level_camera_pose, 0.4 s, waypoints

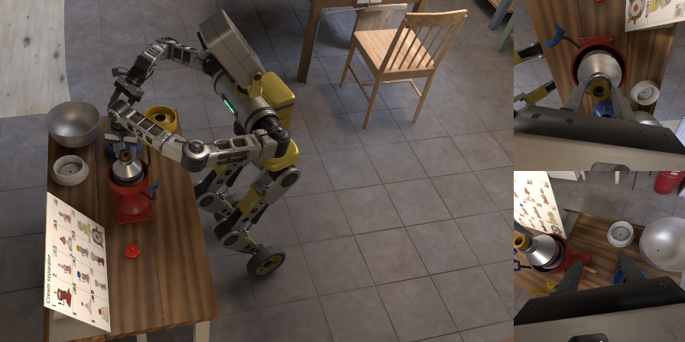R -408 1326 1402, -48 74 -48, -70 0 71, 63. L -343 1347 1198, -1 100 0, -100 -1 8, 46. Base. Camera 1643, 7 76 65, 100 -9 0
R398831601452574452430500571063 L414837550499600500400499508046 B500500500

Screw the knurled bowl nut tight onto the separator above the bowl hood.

L414837550500600500428500430046
